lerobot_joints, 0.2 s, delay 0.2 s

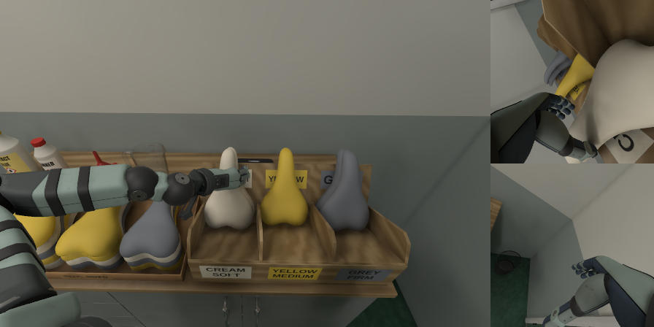R joints 167 -11 -57 96 -43 -39 15, 447 -411 1341, 0 -1 -100, 91 -42 1, 81, tips 13 -10 103, 18 89 104, 3 90 105, -11 90 102. L joints 126 73 47 129 16 29 -146, 538 253 1103, 81 33 -49, -36 93 3, 66, tips 13 0 105, 18 -78 105, 4 -78 105, -11 -78 102. Torso joints 808. Base. Head 23 41. Camera 132 34 1549, 69 29 -66, 39 -92 0
{"right_j1.pos": 166.8, "right_j2.pos": -11.0, "right_j3.pos": -56.7, "right_j4.pos": 96.1, "right_j5.pos": -42.7, "right_j6.pos": -38.7, "right_j7.pos": 15.2, "right_grip.pos": 100, "right_thumb_x.pos": 12.5, "right_thumb_y.pos": -10.3, "right_thumb_z.pos": 103.3, "right_index_x.pos": 17.7, "right_index_y.pos": 89.0, "right_index_z.pos": 104.3, "right_middle_x.pos": 3.3, "right_middle_y.pos": 89.6, "right_middle_z.pos": 105.3, "right_ring_x.pos": -10.5, "right_ring_y.pos": 89.9, "right_ring_z.pos": 102.2, "left_j1.pos": 126.1, "left_j2.pos": 73.0, "left_j3.pos": 46.5, "left_j4.pos": 129.0, "left_j5.pos": 16.1, "left_j6.pos": 29.0, "left_j7.pos": -145.6, "left_grip.pos": 82, "left_thumb_x.pos": 12.5, "left_thumb_y.pos": 0.1, "left_thumb_z.pos": 104.6, "left_index_x.pos": 18.1, "left_index_y.pos": -78.3, "left_index_z.pos": 105.3, "left_middle_x.pos": 3.7, "left_middle_y.pos": -78.4, "left_middle_z.pos": 105.3, "left_ring_x.pos": -10.8, "left_ring_y.pos": -78.3, "left_ring_z.pos": 101.9, "t1.pos": 808.0, "forward.pos": 0.0, "left.pos": 0.0, "turn_left.pos": 0.0, "pan.pos": 22.9, "tilt.pos": 41.0}

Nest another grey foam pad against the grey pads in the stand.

{"right_j1.pos": 166.8, "right_j2.pos": -11.0, "right_j3.pos": -56.7, "right_j4.pos": 96.1, "right_j5.pos": -42.7, "right_j6.pos": -38.7, "right_j7.pos": 15.3, "right_grip.pos": 100, "right_thumb_x.pos": 12.5, "right_thumb_y.pos": -10.3, "right_thumb_z.pos": 103.3, "right_index_x.pos": 17.8, "right_index_y.pos": 89.0, "right_index_z.pos": 104.3, "right_middle_x.pos": 3.3, "right_middle_y.pos": 89.6, "right_middle_z.pos": 105.3, "right_ring_x.pos": -10.6, "right_ring_y.pos": 89.9, "right_ring_z.pos": 102.2, "left_j1.pos": 138.3, "left_j2.pos": 77.0, "left_j3.pos": 49.7, "left_j4.pos": 133.9, "left_j5.pos": 34.8, "left_j6.pos": 22.2, "left_j7.pos": -132.1, "left_grip.pos": 88, "left_thumb_x.pos": 12.6, "left_thumb_y.pos": 2.5, "left_thumb_z.pos": 104.6, "left_index_x.pos": 18.1, "left_index_y.pos": -81.4, "left_index_z.pos": 105.3, "left_middle_x.pos": 3.7, "left_middle_y.pos": -80.8, "left_middle_z.pos": 105.3, "left_ring_x.pos": -10.8, "left_ring_y.pos": -81.5, "left_ring_z.pos": 101.8, "t1.pos": 808.0, "forward.pos": 0.0, "left.pos": 0.0, "turn_left.pos": 0.0, "pan.pos": 22.8, "tilt.pos": 41.0}
